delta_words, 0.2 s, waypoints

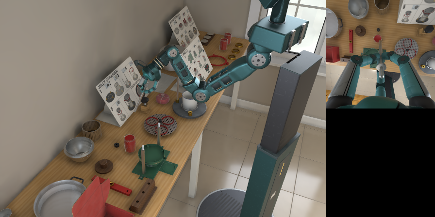R -92 936 1370, -36 93 4, 73 25 64, 5, tips 0 -10 151, 10 6 152, -10 6 152. Base. Camera 2144, 0 61 79, 100 0 0

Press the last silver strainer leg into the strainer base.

R away 1 tipaway 0 open 15t500522486i472483477m528484477 B492501427
